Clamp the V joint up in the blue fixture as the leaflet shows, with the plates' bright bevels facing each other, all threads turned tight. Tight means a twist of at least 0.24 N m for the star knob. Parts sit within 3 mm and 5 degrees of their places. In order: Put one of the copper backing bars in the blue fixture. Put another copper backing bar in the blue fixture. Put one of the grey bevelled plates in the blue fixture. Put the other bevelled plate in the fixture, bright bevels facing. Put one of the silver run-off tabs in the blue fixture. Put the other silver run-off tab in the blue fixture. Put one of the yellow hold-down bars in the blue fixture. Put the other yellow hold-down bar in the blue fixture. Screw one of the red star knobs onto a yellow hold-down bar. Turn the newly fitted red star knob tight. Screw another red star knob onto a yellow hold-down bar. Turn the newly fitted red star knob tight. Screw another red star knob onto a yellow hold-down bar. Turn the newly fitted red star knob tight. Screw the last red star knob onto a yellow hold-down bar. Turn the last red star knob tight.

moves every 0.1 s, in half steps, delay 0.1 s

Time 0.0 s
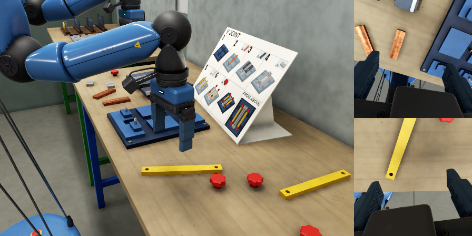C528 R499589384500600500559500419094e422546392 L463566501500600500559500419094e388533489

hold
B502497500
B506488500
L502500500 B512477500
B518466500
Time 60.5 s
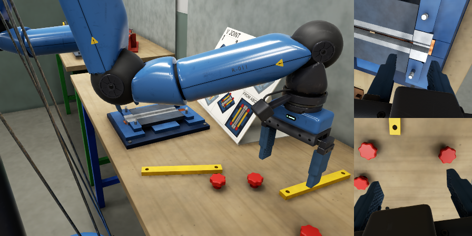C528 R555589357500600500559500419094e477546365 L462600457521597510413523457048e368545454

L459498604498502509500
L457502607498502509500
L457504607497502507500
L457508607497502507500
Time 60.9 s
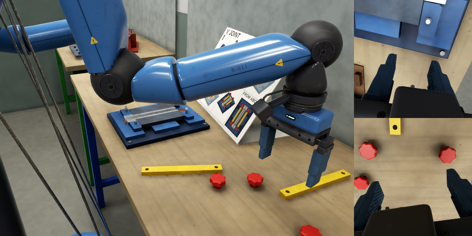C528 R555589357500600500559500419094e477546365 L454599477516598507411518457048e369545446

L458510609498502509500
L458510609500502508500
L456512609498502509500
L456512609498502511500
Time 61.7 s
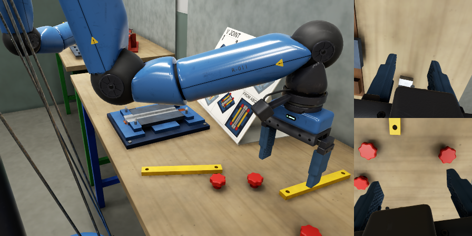C528 R555589357500600500559500419094e477546365 L434604528505600501408505460048e395548458

L468520582499502506500
L477526559499502504500
L487524532
L496518511
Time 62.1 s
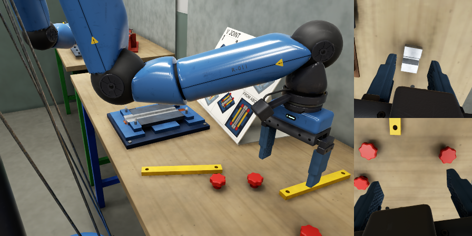C528 R555589357500600500559500419094e477546365 L428609544501600499408501461048e399547470

L500510502
hold
L500500500500500502500
hold
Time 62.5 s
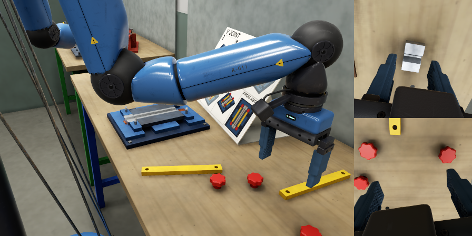C528 R555589357500600500559500419094e477546365 L428611544501600500408500461048e399547470

hold
L500506500
L501514498
L501522498
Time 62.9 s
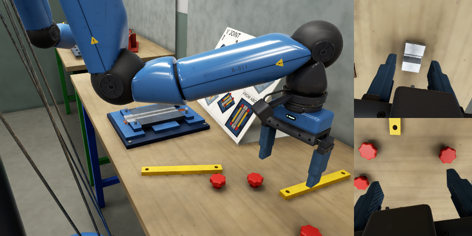C528 R555589357500600500559500419094e477546365 L428612544500600500408500461048e399547470

L502528500
L500524500
L500516500
hold
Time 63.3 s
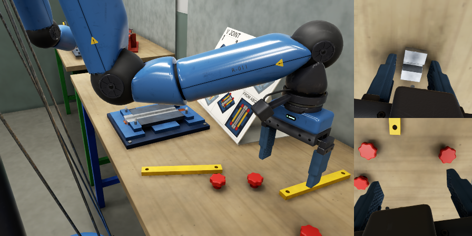C528 R555589357500600500559500419094e477546365 L428617544500600500408500462048e399547471

hold
L500500498500500500460
L500500498500500500460
L498500500500500500460
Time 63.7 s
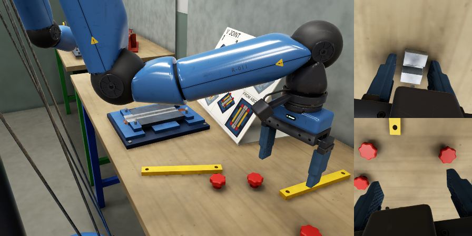C528 R555589357500600500559500419094e477546365 L428618544500600500408500461048e399547471

L498500500500500500461
L500500500
hold
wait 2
L500490500
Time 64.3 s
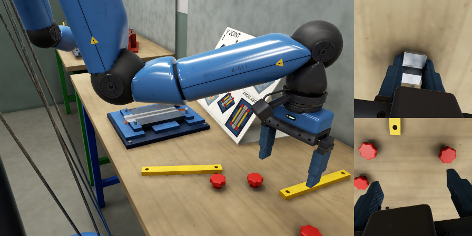C528 R555589357500600500559500419094e477546365 L428618544500600500408500461030e399547471

L500478500
L505460497
L512446489
L529450475500498500500
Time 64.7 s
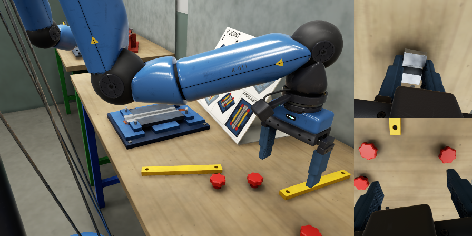C528 R555589357500600500559500419094e477546365 L429613544500600500408500461030e399547470

L550462457
L569474443
L583484433500498498500
L588490428
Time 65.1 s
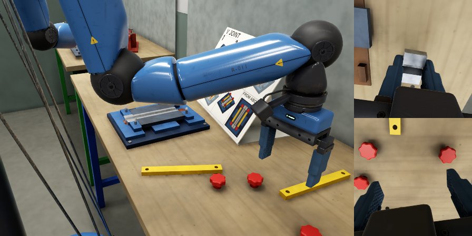C528 R555589357500600500559500419094e477546365 L441604533500600500408500460030e399547464

L587490426500498500500
L587490426
L588490428498498499500
L588490428
